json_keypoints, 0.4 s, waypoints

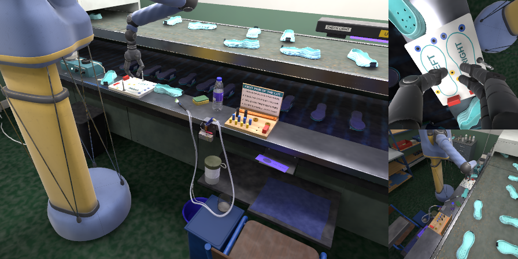R 543 -163 871, 0 2 -100, -75 66 2, 25, tips 0 -24 176, 15 24 177, -15 24 177. Base. Camera -1011 -1080 1562, 80 24 -55, 30 -96 1
{"arm": {"points": [543.5, -165.2, 990.9, 559.8, -177.9, 870.6, 526.0, -148.4, 871.2], "thumb": [0.0, -23.9, 175.7], "index": [15.2, 23.5, 177.5], "middle": [-15.2, 23.6, 177.4]}, "base": [0.0, 0.0, 0.000]}

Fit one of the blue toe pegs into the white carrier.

{"arm": {"points": [512.5, -273.7, 990.7, 522.4, -288.6, 870.1, 499.5, -253.3, 871.3], "thumb": [0.0, -23.5, 175.6], "index": [15.2, 21.2, 177.7], "middle": [-15.2, 21.3, 177.7]}, "base": [-0.1, 0.0, 0.000]}
